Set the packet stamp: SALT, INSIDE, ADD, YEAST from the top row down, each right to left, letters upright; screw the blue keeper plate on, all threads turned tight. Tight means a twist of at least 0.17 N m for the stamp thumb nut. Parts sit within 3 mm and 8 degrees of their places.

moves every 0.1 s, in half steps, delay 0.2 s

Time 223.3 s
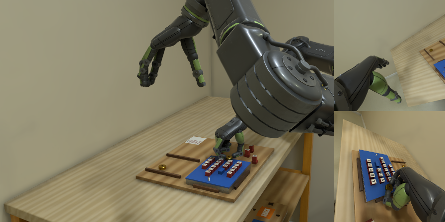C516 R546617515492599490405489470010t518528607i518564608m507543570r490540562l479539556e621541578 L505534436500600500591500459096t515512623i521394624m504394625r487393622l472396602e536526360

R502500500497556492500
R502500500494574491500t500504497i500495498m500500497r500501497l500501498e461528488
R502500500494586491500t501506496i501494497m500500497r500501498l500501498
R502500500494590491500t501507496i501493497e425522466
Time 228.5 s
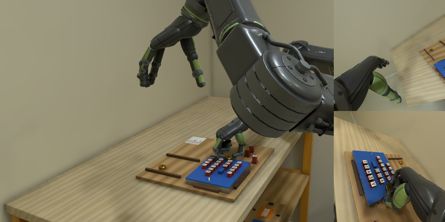C516 R546617515493599490401492491010t517529606i518564607m507543571r490540563l479539558e620545577 L505534436500600500591500459096t515512623i521394624m504394625r487393622l472396602e536526360

R502498500494590489500m500500497r500500497
R502498500494592489500t501513494m500500497r500500497l500500498e419516453
R502498500494592489500
R502498498494592489500t501513493i501489496m500500497r500501498l500500498
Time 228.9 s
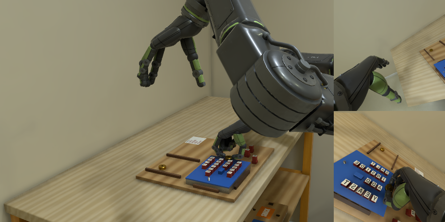C516 R546617515493599489417500556010t518528607i519563607m506543568r491540560l479539555e606551572 L505534436500600500591500459096t515512623i521394624m504394625r487393622l472396602e536525360

R502498498494586489500e445522455
R502498498497552492500
Rm500501498r499501499l500501499
hold
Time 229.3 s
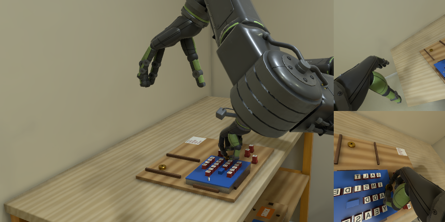C516 R546617515493599489475509596010t517528608i518563607m506543564r491540558l479539553e591556561 L505534435500600500591500459096t515512623i521394624m504394625r487393622l472396602e536526360

hold
R502500500498506500500t501510495i501492497m500501500r500501499
Rt500504498i500497499m500500501r501500500e495486497
R502500500503470504500t500499500i500501500e508464511
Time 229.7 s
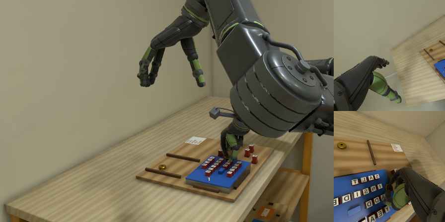C516 R546617515494599489478509597010t517528608i518563607m506544563r490541557l479540552e591556560 L505534436500600500591500459096t515512623i521394624m504394625r487393622l472396602e536526360

R502500500505430507500t500496500i500503500m500499500r500499501
R502500500506414509500t500495500i500504500
R502500502506412511500
R502496502506410511500t500499500m500500502r500500502l500500502
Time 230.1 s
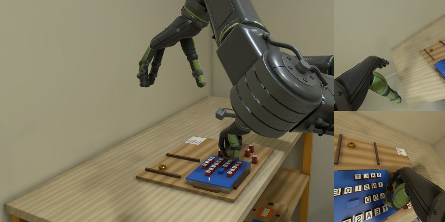C516 R546617515493599490456507590012t517527607i518564607m506544564r491541557l479540552e594551563 L504534435500600500591500459096t515512623i521394624m504394625r487393622l472396602e536525360

R502496502506410511500t500501499m500500506l500500503
R500498502506410511500i500501500m500499507r500501505l500499503
R500498502506412511500t500506499i500496501m500500509r500500507l500499506e570476530
R502498502506412511500
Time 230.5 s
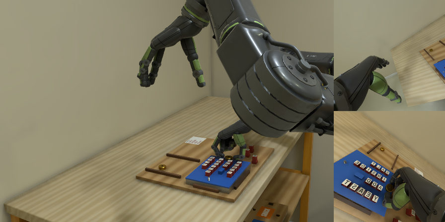C516 R546617515493599490409498542016t517524607i518567607m506544565r490541559l478540553e609548573 L505534436500600500591500459096t515512623i521394624m504394625r487393622l472396602e536525360

R502496500504416511500
R500496502501444508500t500501500i500501500
Rt500502499i501495498m500500499r500500499l501500500
R502500500497526496500t500506496i501491495m500500497r500500497l501500497e493516497
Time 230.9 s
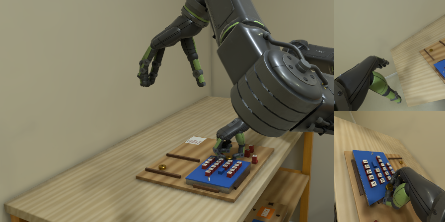C516 R546617515492599490405489472010t517529607i517565608m506543574r490541566l478539559e621541578 L505534436500600500591500459096t515512623i521394624m504394625r487393622l472396602e536525360

R502500500494568491500t501510495i502487494
R502498500494588491500i502489495m500500497r500500497
R502498500494592491500t502512495i502488495m500500497r499500497l501500498e440528480
R502498500492592489500m500500497l501501498
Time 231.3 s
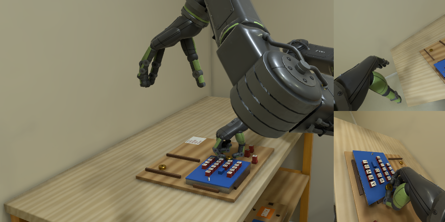C516 R546617515493599489401492491010t517529606i518564607m506543572r491541563l479539557e620544577 L505534436500600500591500459096t515512623i521394624m504394625r487393622l472396602e536526360

R502498500494592489500m500500497r500500497l500501498
R502498500494594489500m500500497l500500498e419520453
R502498498494592489500t502513493i502489496m500500497r500501497l500500498
R502498498494592489500e435522452
